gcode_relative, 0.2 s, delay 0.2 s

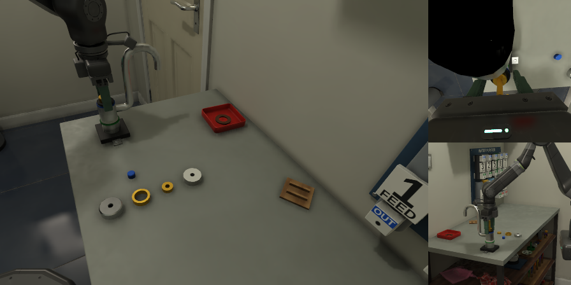R 559 61 111, 0 0 -100, -29 -96 0, 58. Base. Camera 324 -521 481, 58 48 -66, 68 -73 7

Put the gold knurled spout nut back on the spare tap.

G91 G1 X-0.2 Y-0.3 Z24.0
